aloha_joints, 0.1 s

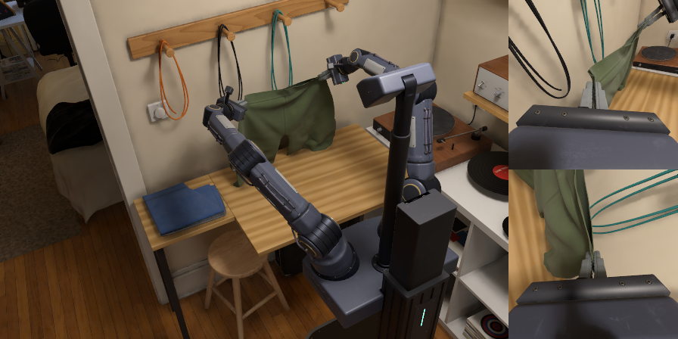R joints -15 25 -17 67 16 39 71, 685 -206 1210, 76 30 -58, 62 -8 78, 3. L joints 14 35 18 61 41 52 -97, 688 156 1206, 56 -77 -29, -82 -50 -27, 4. Torso joints 498. Base. Camera -845 779 2173, 73 -30 -62, -45 -89 -9
[0.247, 0.609, 0.306, 1.058, 0.717, 0.908, -1.701, 0.03, -0.258, 0.443, -0.297, 1.169, 0.276, 0.681, 1.245, 0.03, 0.498, 0.000, 0.000, 0.000]

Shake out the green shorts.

[0.339, 0.549, 0.358, 1.238, 0.757, 0.909, -1.868, 0.05, -0.246, 0.348, -0.278, 1.377, 0.292, 0.609, 1.192, 0.01, 0.498, 0.000, 0.000, 0.000]
